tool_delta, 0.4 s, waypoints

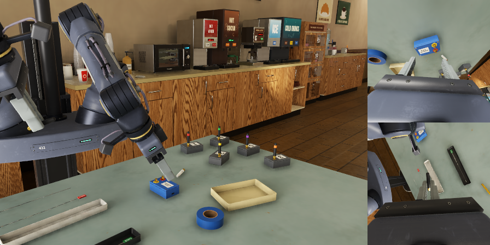R -267 141 527, 22 90 38, 33 30 -90, 8. L -51 313 720, 39 86 34, -40 -18 90, 69. Camera 386, 0 26 97, 100 0 0

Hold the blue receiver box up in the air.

R500500499501501500493 L495493503521526573496
